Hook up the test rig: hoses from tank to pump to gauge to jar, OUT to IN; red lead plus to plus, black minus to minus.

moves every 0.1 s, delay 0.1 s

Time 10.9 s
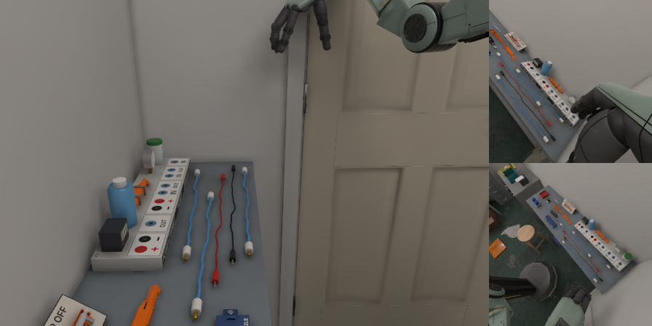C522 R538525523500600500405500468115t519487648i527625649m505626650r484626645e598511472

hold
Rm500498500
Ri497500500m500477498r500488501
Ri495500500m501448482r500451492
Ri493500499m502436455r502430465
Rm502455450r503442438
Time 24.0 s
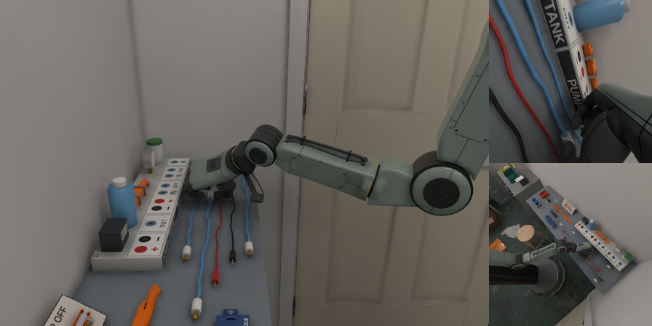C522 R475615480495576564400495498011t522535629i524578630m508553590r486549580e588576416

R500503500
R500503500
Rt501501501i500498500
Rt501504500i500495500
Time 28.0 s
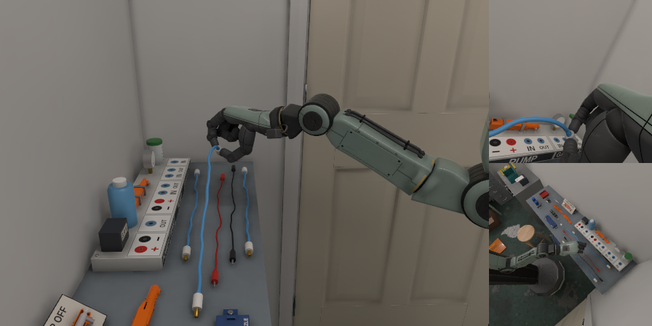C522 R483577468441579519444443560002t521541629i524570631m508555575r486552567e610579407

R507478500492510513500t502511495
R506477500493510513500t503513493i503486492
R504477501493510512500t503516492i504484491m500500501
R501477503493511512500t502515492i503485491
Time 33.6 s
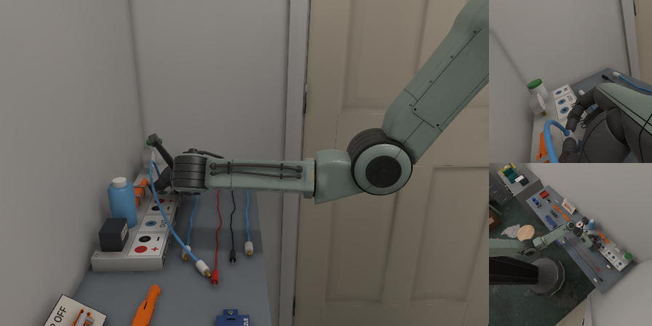C522 R445604474428557541552503586002t522541629i526569632m508554576r486552567e557564413

R501508500i504476483
R501509499
hold
hold
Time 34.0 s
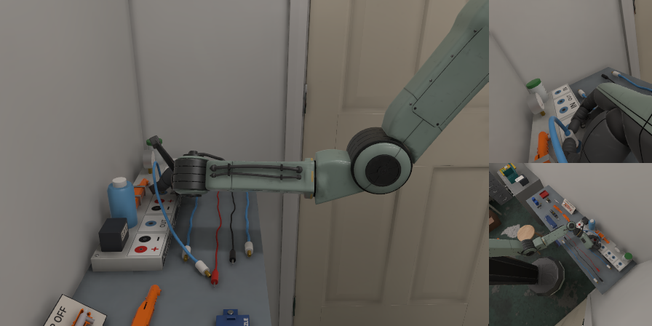C522 R446605475428556541552503586002t523541629i525570632m508554576r486552568e557564414

R500503499
R500501499t502520489i503482488
R500500499t501507497i501493497
Rt500499500i499500500
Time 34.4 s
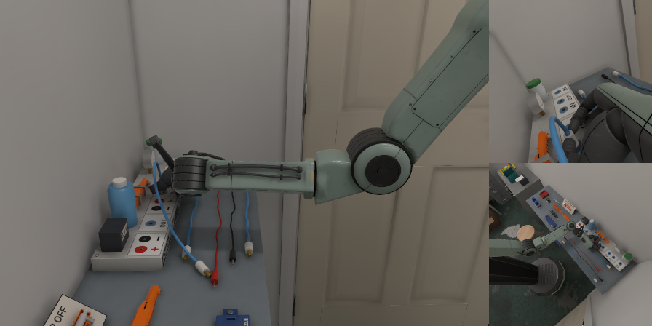C522 R446605474429557541552503586002t523541629i526569632m508554576r486552568e557564413

Ri499501500
Rt500499500i500501500
Rt500499500i500501500
Rt500497500i500503500
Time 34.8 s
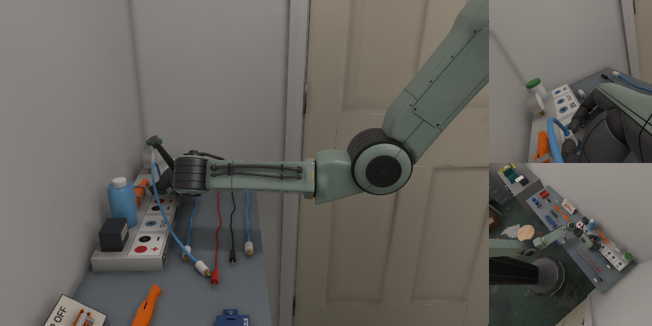C522 R446605474429557541552503586005t523539629i525571632m508554576r486552568e557564413

Rt500495499i499506499m500499504r500499503
Rt500497499m500498508r500499506
Rt499500500i499502499m500498509r500499506
R500499500499500499500t500502500m500499508r500499506
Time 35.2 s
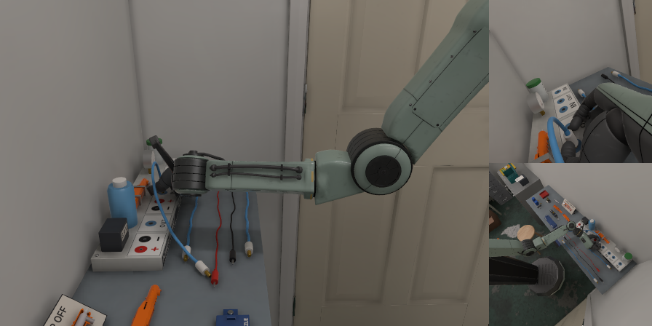C522 R446605474429557541552503586010t522535629i524577631m508552583r486550573e557564413

R499495501498500494500t500502500i500499500m500500506r500499505
R498490501496499489500m500500503r500498505
R497488501495499487500i500499500m500501502
R498489502495500488500
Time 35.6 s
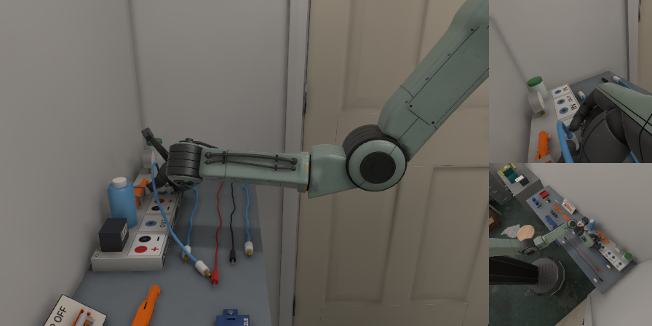C522 R445602474437568537551501586008t522537629i524576631m508552589r487548579e553562414

R499494501497500492500
hold
R500500500
Ri500498500
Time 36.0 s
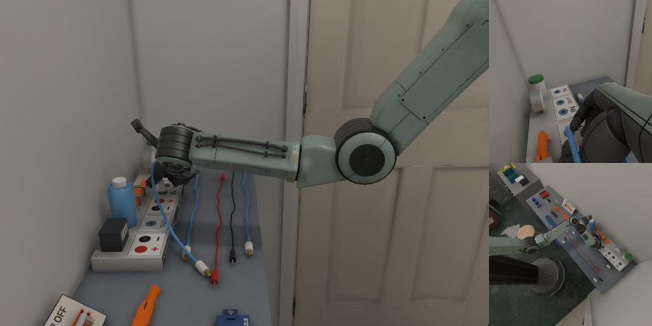C522 R445601475442574535551499586007t522537629i523576631m508553589r487548579e551560415

Rt500503500i501495500
Ri501495500
Rt500503500i501494500
Rt500503500i501495500
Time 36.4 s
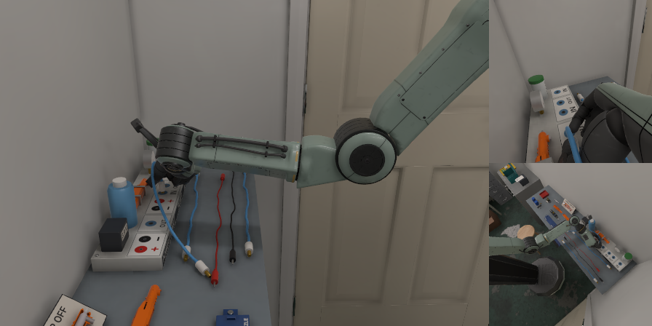C522 R445601475442573535551499586002t523540629i525570631m508553589r487548579e551560415

Rt500503500i501495500
Rt499503500i500495500
Rt500504500i500495500
Rt500505500i501494499
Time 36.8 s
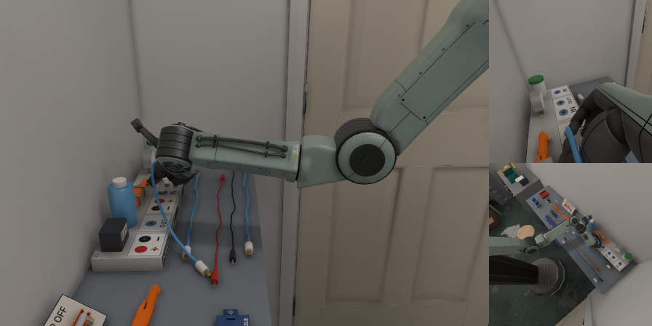C522 R445601475442573535551500586000t522543630i525565632m508553589r487548579e551560415

Rt500506499i500499499
Rt500505497i501494497
Rt501511494i502488493m500500496r500500497
Rt501512493i502486492r500500496
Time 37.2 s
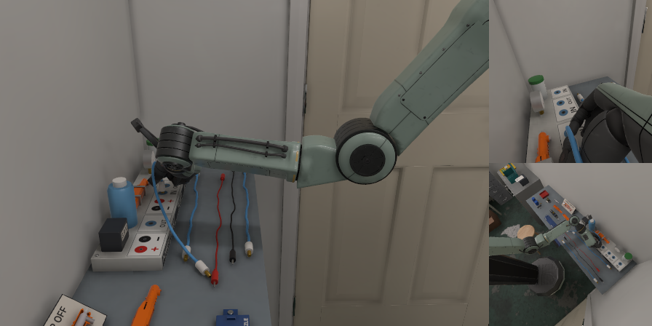C522 R445601475442573535551499586000t523544630i526565632m508553588r487548579e551560415

R499502501m500500496
R499504501m500500496r500500497
R499506501t499513493m500500496r500500497
R500509500t499514493i497488493m500500496r500500497
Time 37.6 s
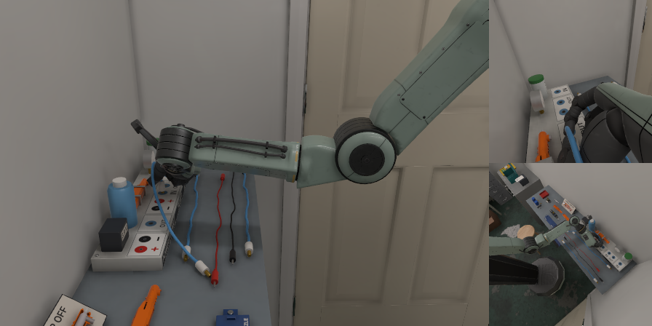C522 R445601475441573535551500586000t525545628i531562630m508553583r487548574e550560415

R500511500t500516492i498487492m500500496r500501497
R501514501t500518491i499484490r500501497
R502517501t501520489i503481488m500500497r500501497
R502519500t502522488i504480487m500501497r500501497
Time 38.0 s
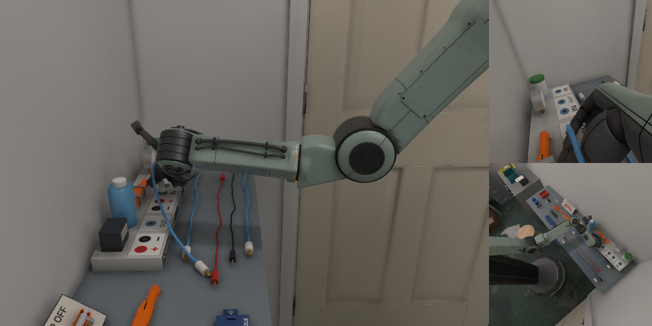C522 R445602475441572535551500586000t524545628i526562630m508553578r487549570e550559415

R502520500t502522487i504479486r500501498
R502520500t502522488r500502498
hold
hold
hold
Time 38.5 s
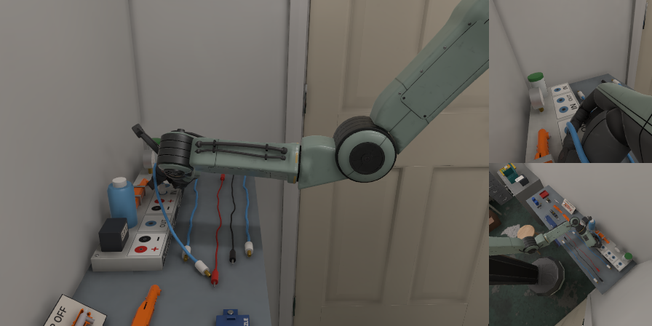C522 R445603475441572535551500586000t524546627i526562629m508554576r486551567e550559415

hold
hold
R501507500
R501500500
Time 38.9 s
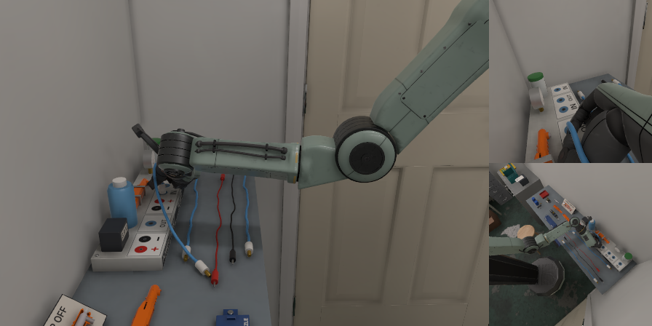C522 R445603475441573535551500586000t525546627i526562629m508554576r486552567e550560415

R500498500
R500497500i504480486
Rt500515492i502487491m500499503r500499503
R499500500t499502498i500501498m500500507r500499506
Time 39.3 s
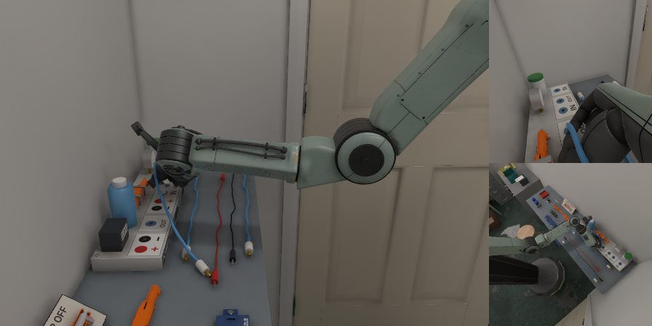C522 R445602475442573535551500586000t524546628i526563630m508554576r486551567e551560415

Rt498492501i498512500m500497510r500496509
Rt498490501i498513500m500499509r500497508
Rt499490501i498511500m500500506r500499506
Rt499496501i499504501m500500503
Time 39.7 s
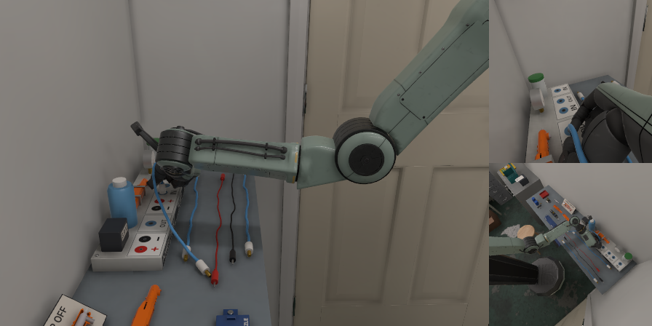C522 R445602475442573535551499586006t522538628i524574630m508552587r487548577e550560415

Rm500500502
Rt500501500i500499500r500500501
R503499498t501499500i500501500
R508497495
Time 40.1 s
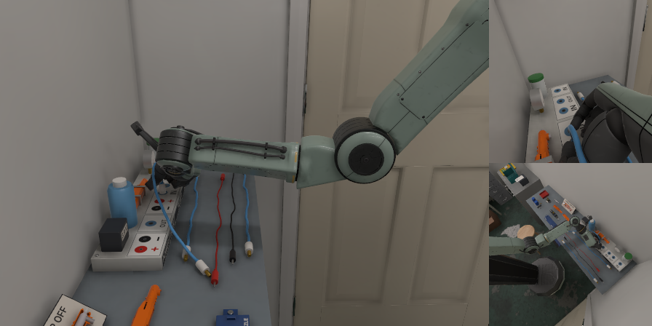C522 R445602475442573535551500586009t522536629i523577631m508552590r487548580e551560415

R514494492i500501500
R520492490
R523490490
R526488491
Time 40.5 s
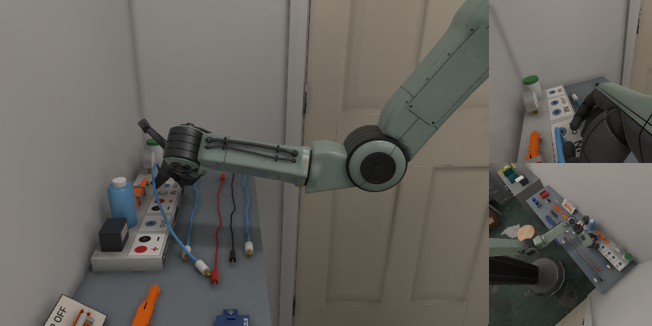C522 R452599471442573535551500586011t523535629i523578631m508552590r487548580e559566413

R523488492
R518491494500499500500
R513495495501497500500
R510497494501494499500
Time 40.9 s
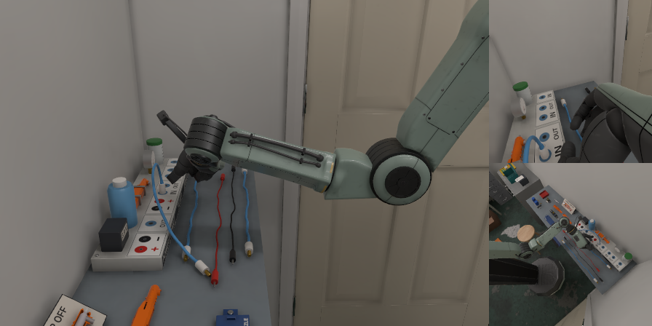C522 R461594468441573534550500587011t523535629i523578631m508552590r487548580e568570411

R509498491502491499500
R509499489502489499500
R509501488503486499500
R507502487503483499500
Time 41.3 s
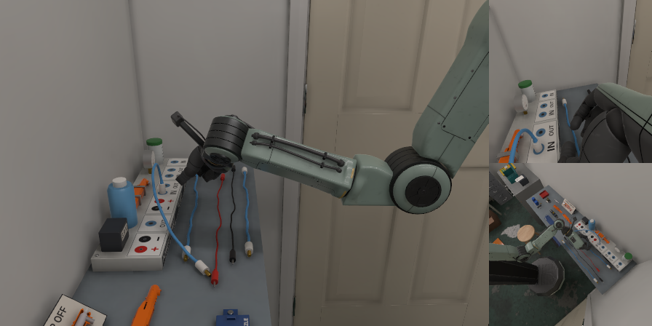C522 R465594463438574527536496593011t523535629i523578631m508552590r487548580e578574410

R506504486503482498500
R504504487503483498500
R503504488503484499500
R503503489503485499500
